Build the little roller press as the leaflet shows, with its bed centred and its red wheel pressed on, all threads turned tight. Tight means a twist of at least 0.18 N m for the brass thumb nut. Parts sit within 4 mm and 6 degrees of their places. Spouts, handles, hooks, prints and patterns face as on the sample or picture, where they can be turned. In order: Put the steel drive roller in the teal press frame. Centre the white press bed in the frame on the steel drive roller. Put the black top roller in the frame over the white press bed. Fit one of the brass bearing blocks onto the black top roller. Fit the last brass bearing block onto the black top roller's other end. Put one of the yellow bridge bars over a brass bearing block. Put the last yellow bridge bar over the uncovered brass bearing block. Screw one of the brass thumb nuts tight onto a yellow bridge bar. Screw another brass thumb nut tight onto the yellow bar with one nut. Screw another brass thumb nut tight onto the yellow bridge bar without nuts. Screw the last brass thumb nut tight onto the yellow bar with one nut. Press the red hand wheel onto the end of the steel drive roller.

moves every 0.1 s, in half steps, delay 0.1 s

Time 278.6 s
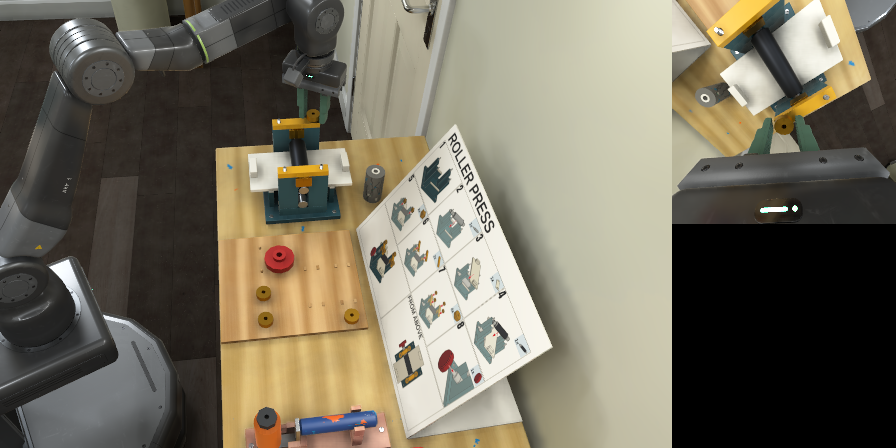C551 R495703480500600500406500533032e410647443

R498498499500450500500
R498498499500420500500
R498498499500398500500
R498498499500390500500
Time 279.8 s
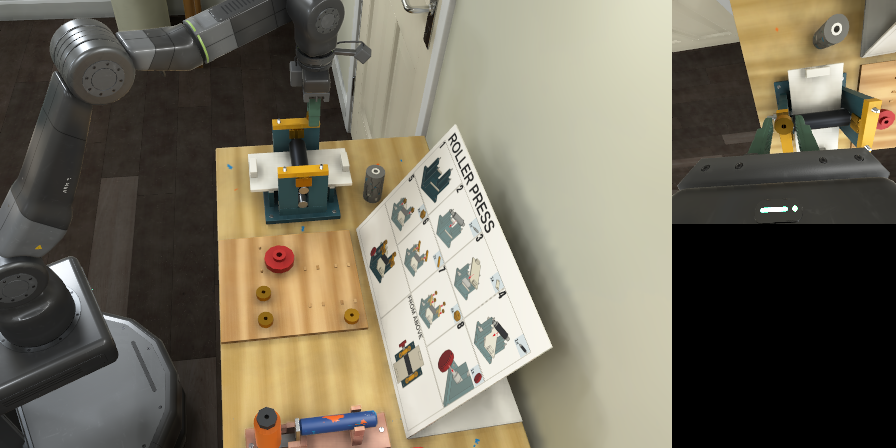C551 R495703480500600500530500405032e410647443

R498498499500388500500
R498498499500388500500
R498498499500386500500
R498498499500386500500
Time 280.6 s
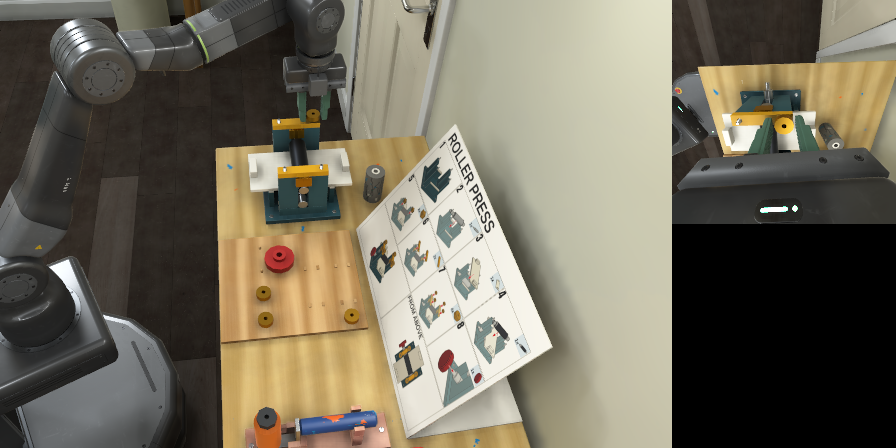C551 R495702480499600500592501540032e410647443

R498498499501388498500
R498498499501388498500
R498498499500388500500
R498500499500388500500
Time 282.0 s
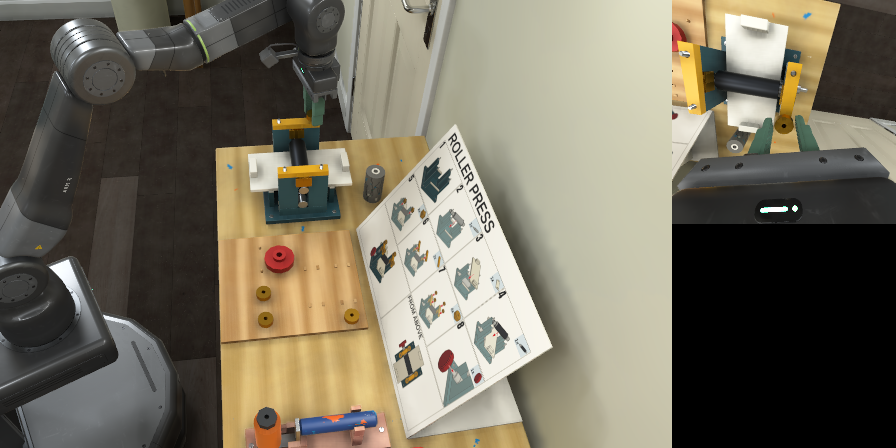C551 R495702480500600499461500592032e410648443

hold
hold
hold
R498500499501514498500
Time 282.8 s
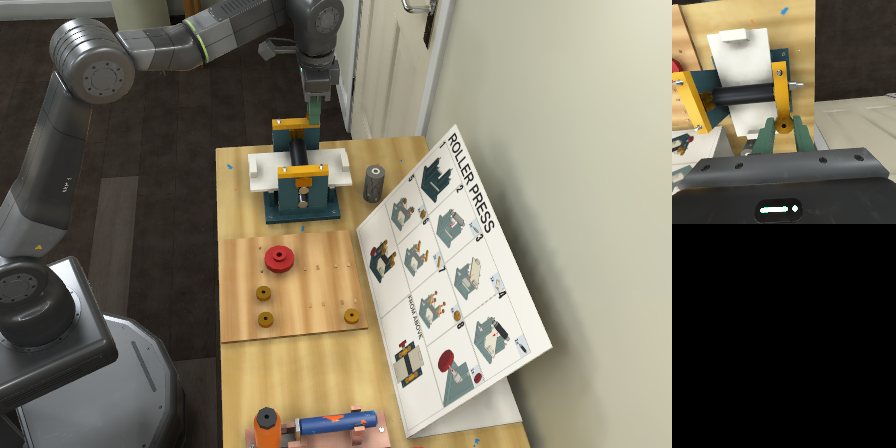C551 R495702480500600500495500600025e410647443

R498500499500612500500
R498500499500612500500
R498500499500612500500
R498500499500612500500
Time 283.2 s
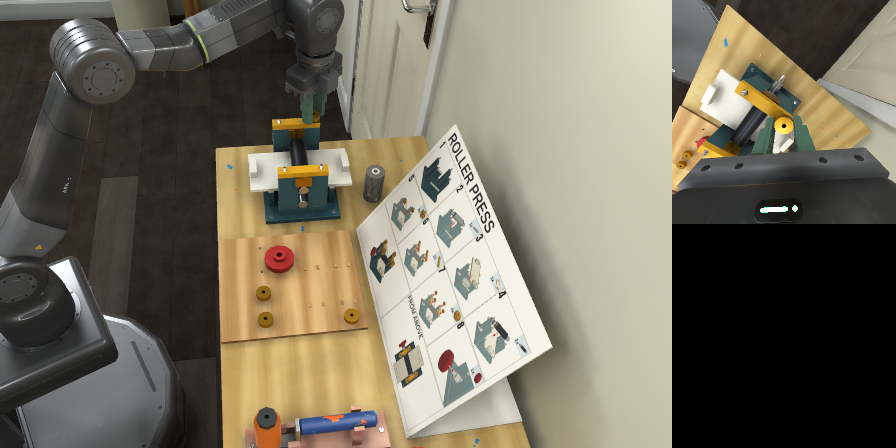C551 R495702480500600500570500571025e410647443

R498500499500612500500
R498500499500612500500
R498500499500612500500
R498500499500612500500
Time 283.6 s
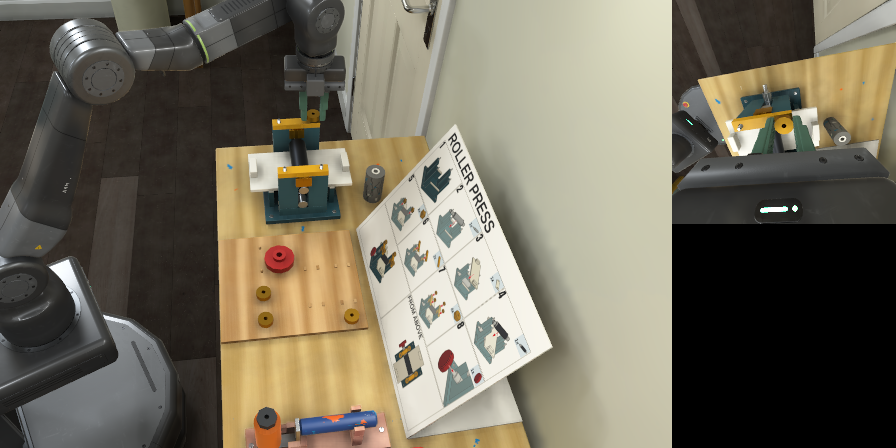C551 R495702480500600500599500486025e410647443

R498500499500612500500
R498500499500612500500
R498500499500612500500
R498500499500612500500
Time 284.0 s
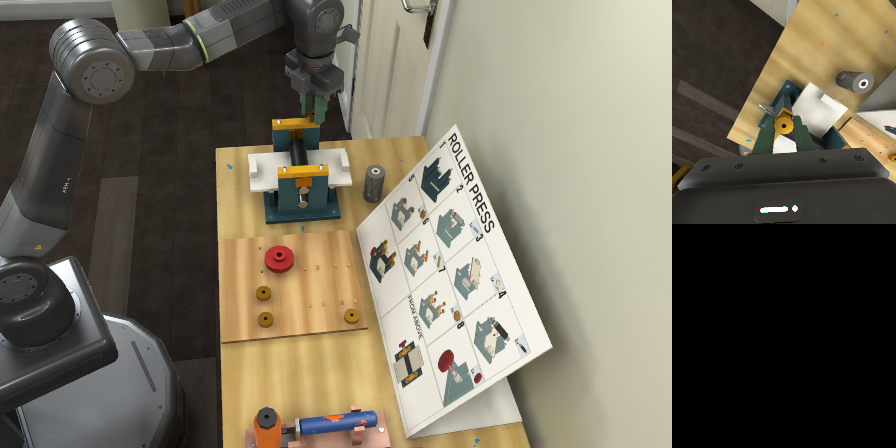C551 R494702480500600500556500417025e410647443

R498500499500614500500
R498500499500614500500
R498500499500612500500
R498500499499612502500
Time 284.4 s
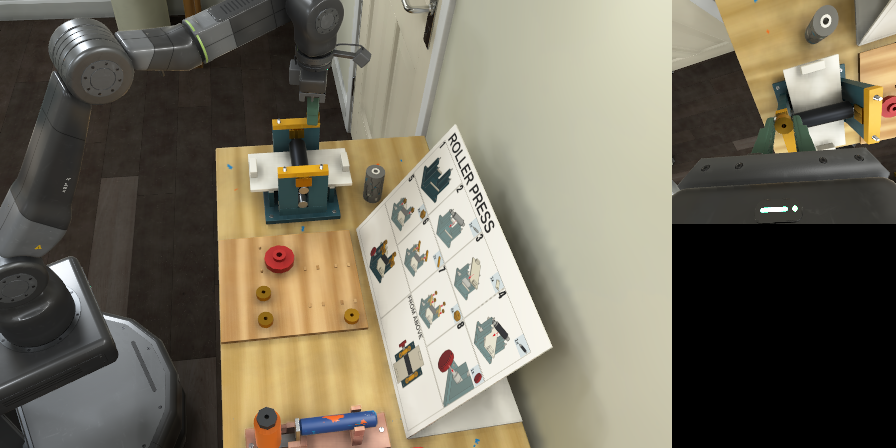C551 R494702480500600500476500403025e409647443

R498500499499612502500
R498500499500612500500
R498500499498612499500
R498500499500612500500
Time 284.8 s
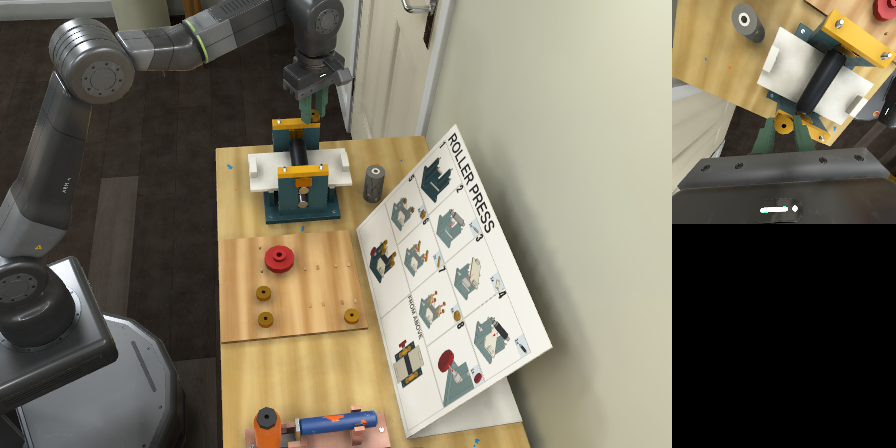C551 R495702480500600500412500453025e410647443

R498500499500612500500
R498500499500602500500
R498500499500580500500
R498500499500552500500
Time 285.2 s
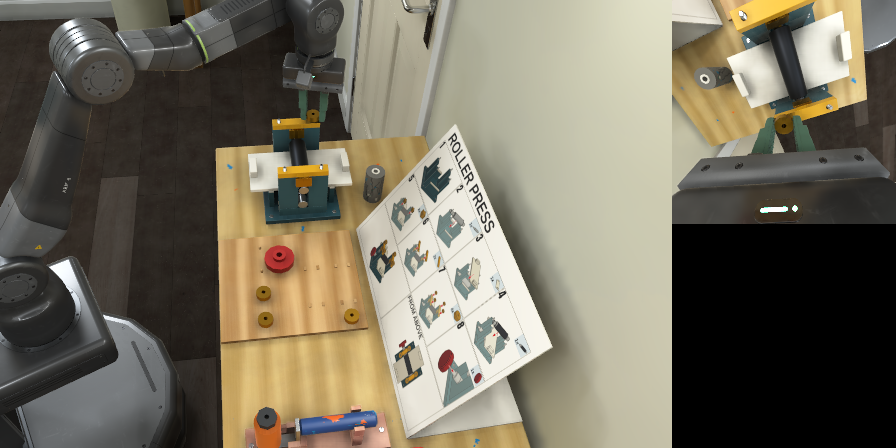C551 R495702480500600500403500523025e410647443

hold
hold
R498500499500500500500
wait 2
R498500499500500500510
R498500499500500500506
hold
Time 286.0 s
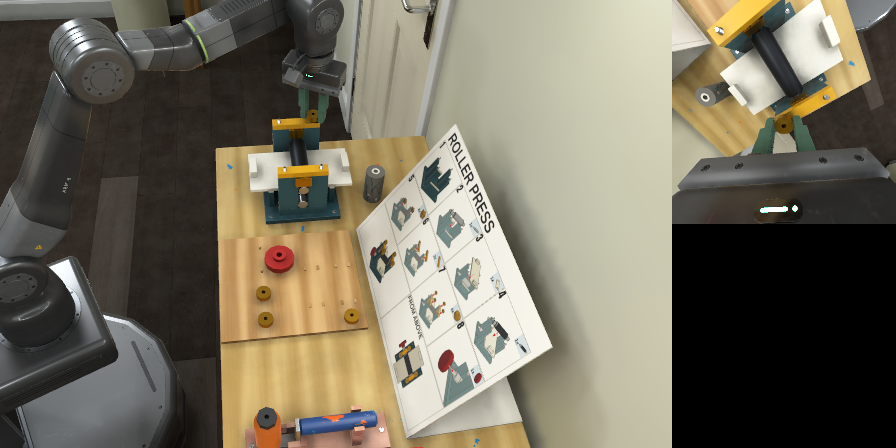C551 R495702480500600500406500533025e410647443

hold
R498498499500488500500
R498496499500464500500
R498498499500436500500
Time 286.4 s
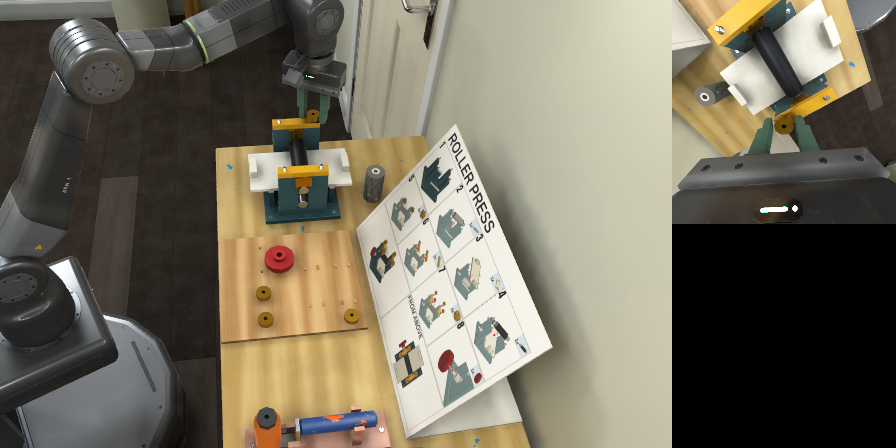C551 R495703480500600500403500526031e410647443

R498498499500408500500
R498498499500394500500
R498498499500388500500
R498498499500388500500
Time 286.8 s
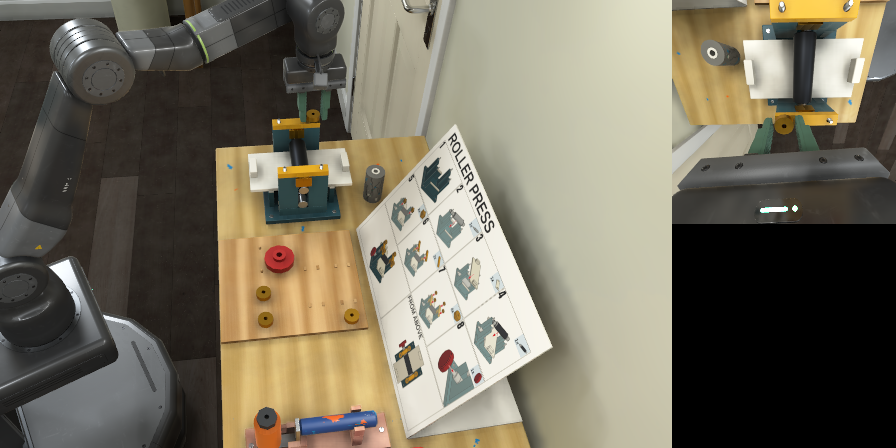C551 R495702480500600500409500459031e410647443

R498498499500388500500
R498498499500388500500
R498500499500388500500
R498500499500388500500
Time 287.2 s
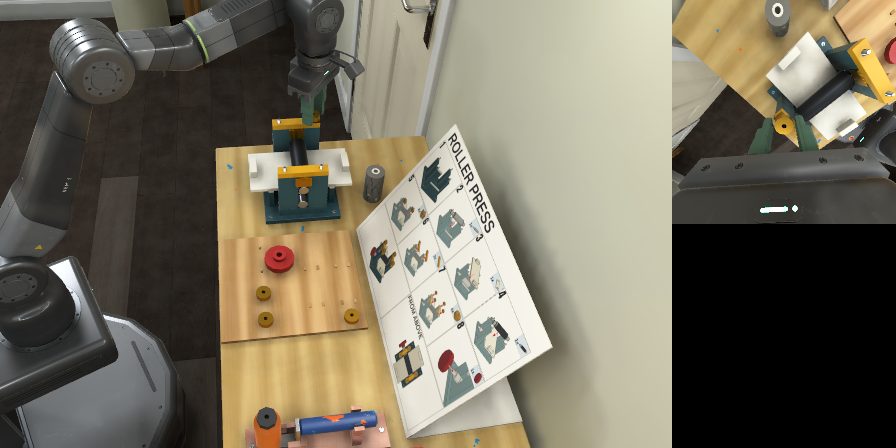C551 R495702480500600500459500409031e410647443

R498498499500388500500
R498498499500388500500
R498498499500388500500
R498498499500386500500
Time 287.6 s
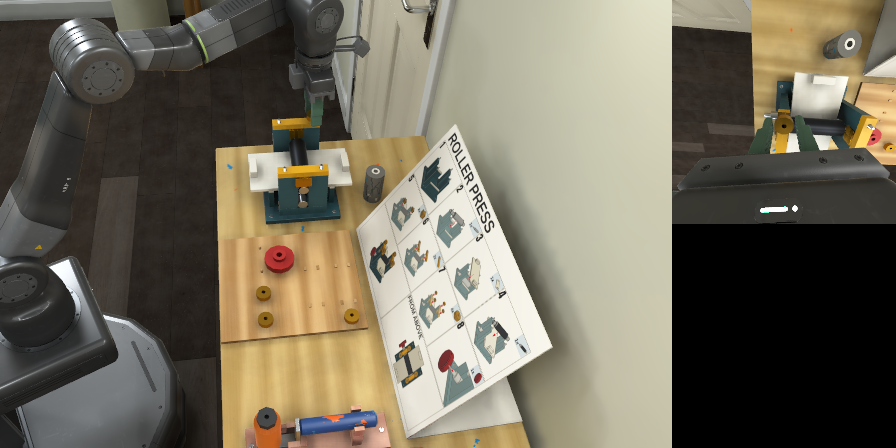C551 R495703480500600500540500408031e410647443

R498498499500386500500
R498498499500388500500
R498500499500388500500
R498500499500388500500
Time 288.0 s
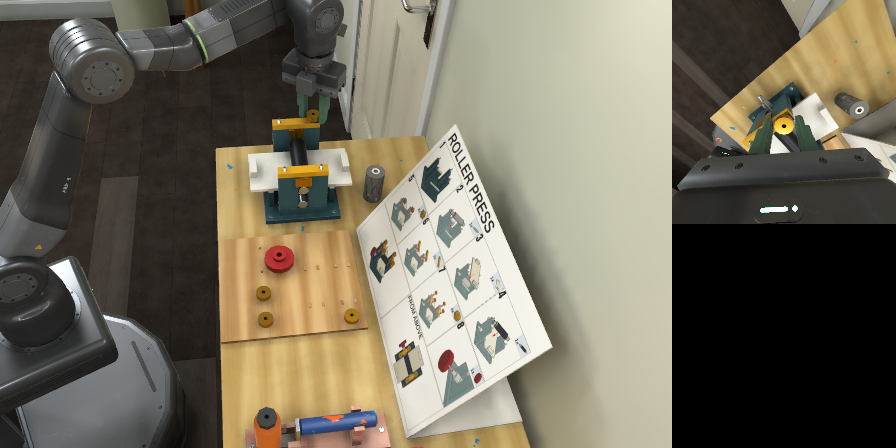C551 R495702480500600500598500479031e410647443

R498498499500388500500
R498498499500388500500
R498498499500388500500
R498498499500388500500
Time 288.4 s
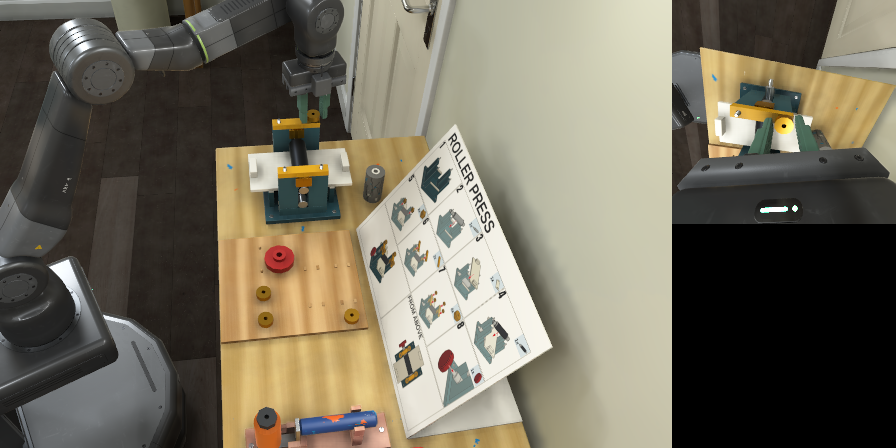C551 R495703480500600500582500558031e410647443

R498498499500388500500
R498500499500388500500
R498500499500388500500
R498498499500400500500
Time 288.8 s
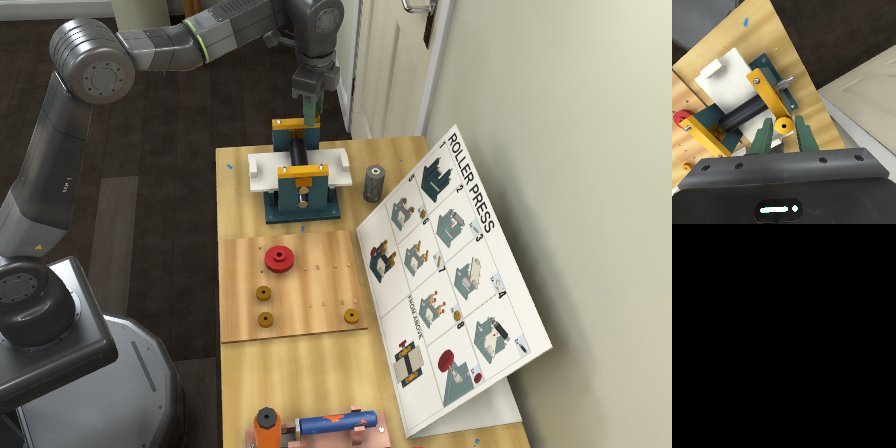C551 R495703480500600500522500597031e410647443

R498498499500420500500
R498498499502448501500
R498498499502478501500
hold
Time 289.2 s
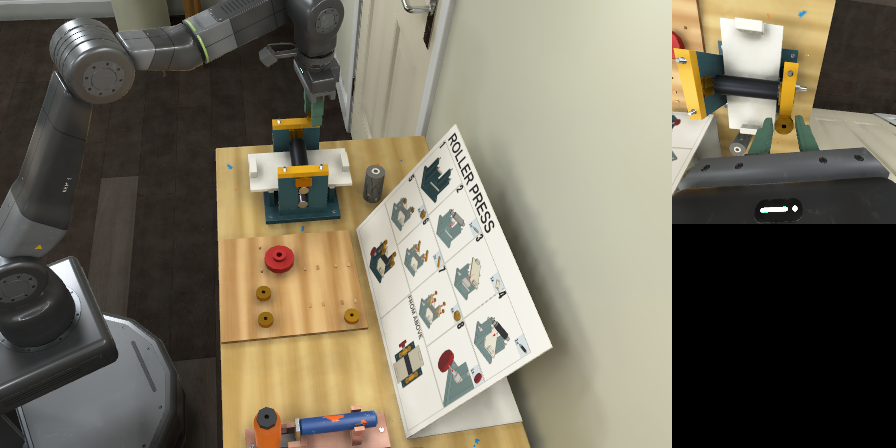C551 R494703480500600500464500593031e410647443

hold
R498498499500500500469
hold
hold
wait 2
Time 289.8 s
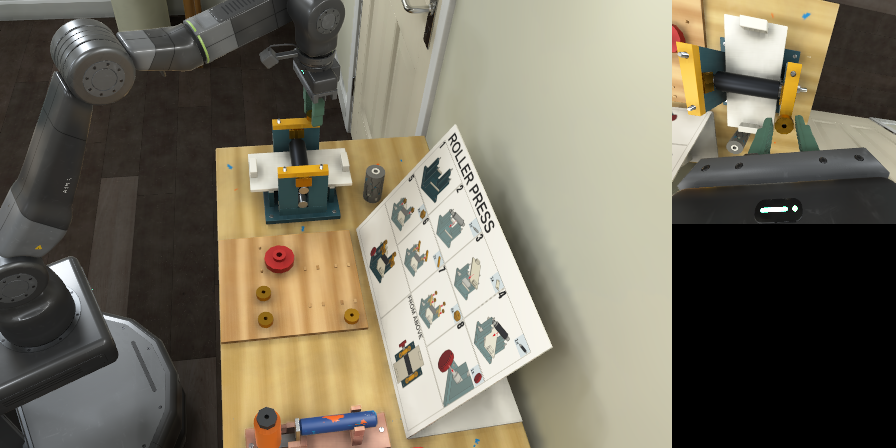C551 R495702480499600500462500592026e410647443

hold
R498500499501504498500
R498500499498524499500
R498500499498550499500
R498500499500578500500
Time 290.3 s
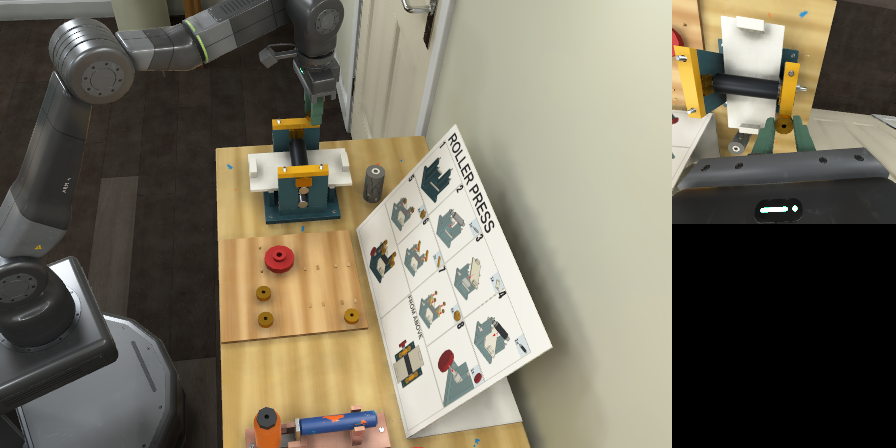C551 R495702480500600500468500595025e410647443

R498500499500600500500
R498500499500610500500
R498500499500612500500
R498500499500612500500
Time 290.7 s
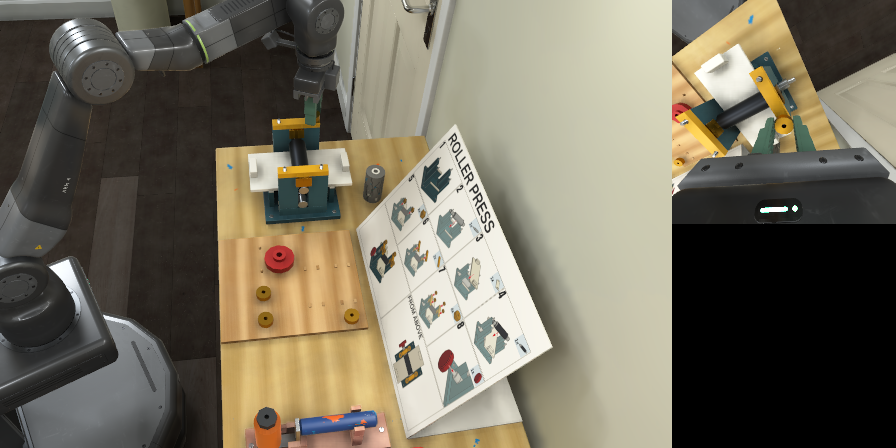C551 R495702480500600500535500594025e410647443

R498500499500614500500
R498500499500614500500
R498500499500612500500
R498500499500612500500
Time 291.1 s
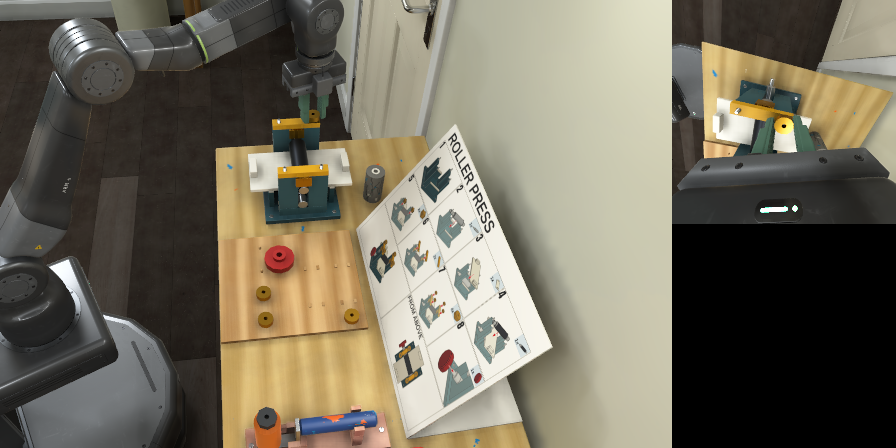C551 R495703480500600500597500526025e410647443

R498500499500612500500
R498500499500612500500
R498500499499612502500
R498500499499612502500
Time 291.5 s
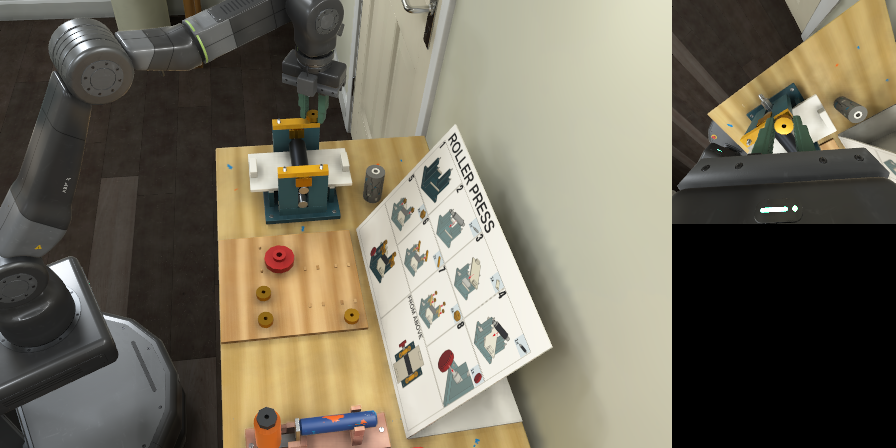C551 R495703480500600500584500446025e410647443

R498500499500612500500
R498500499500612500500
R498500499500612500500
R498500499500614500500
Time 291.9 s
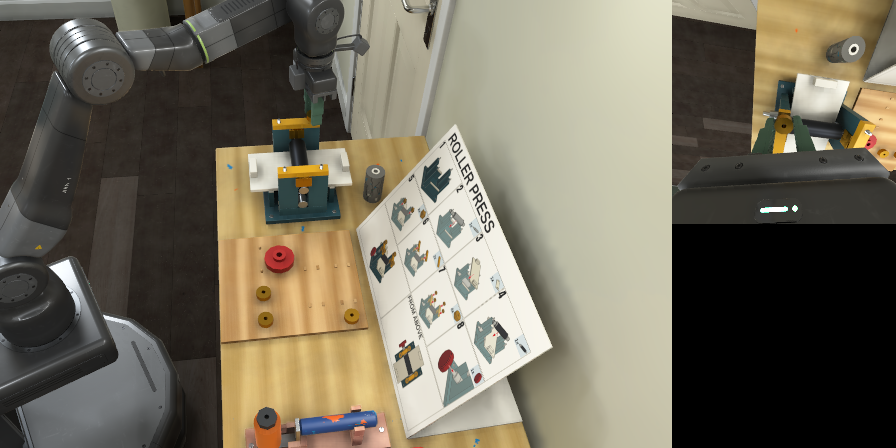C551 R495703480500600500527500404025e410647443

R498500499500614500500
R498500499500612500500
R498500499500612500500
R498500499500612500500
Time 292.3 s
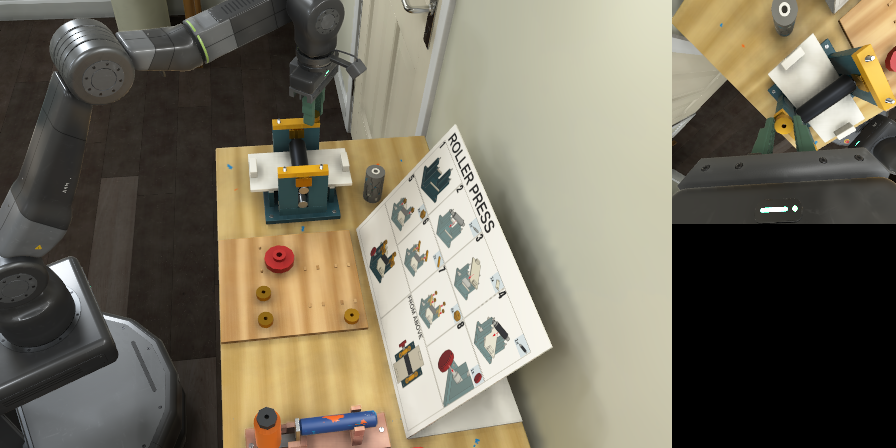C551 R495703480500600500447500415025e410647443

R498500499500612500500
R498500499500612500500
R498500499500608500500
R498500499500590500500
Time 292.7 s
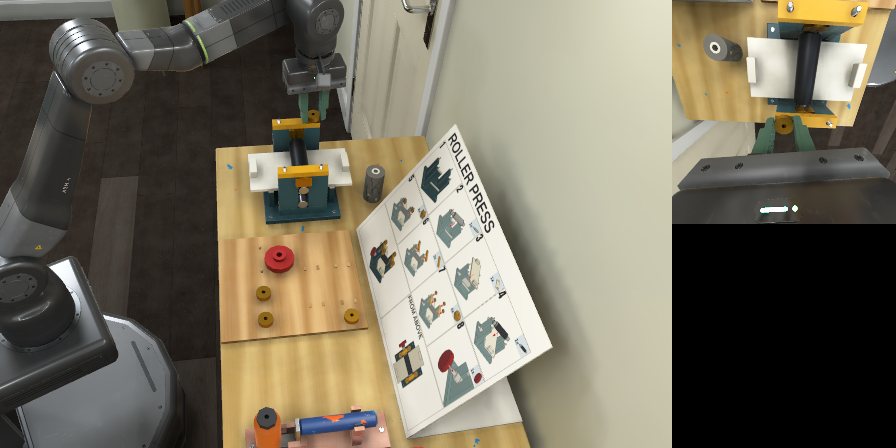C551 R495703480500600500400500492025e410647443

R498500499500568500500
R498500499500538500500
hold
hold
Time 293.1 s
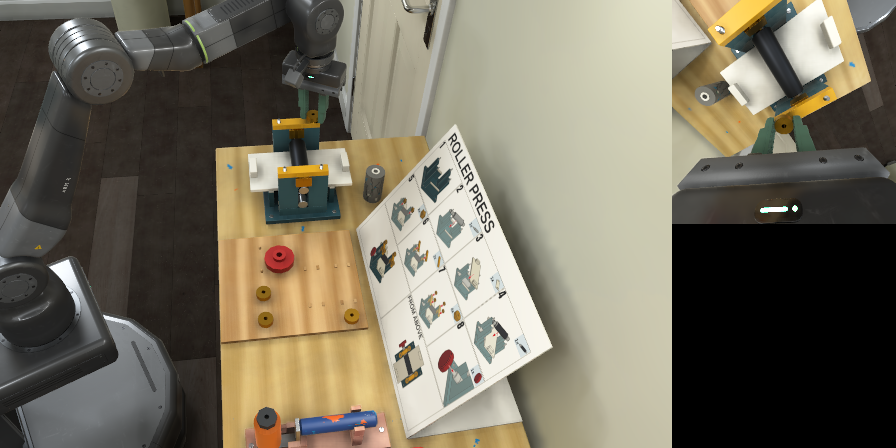C551 R495703480500600500406500533025e410647443

R498500499500500500510
R498500499500500500506
hold
hold
hold
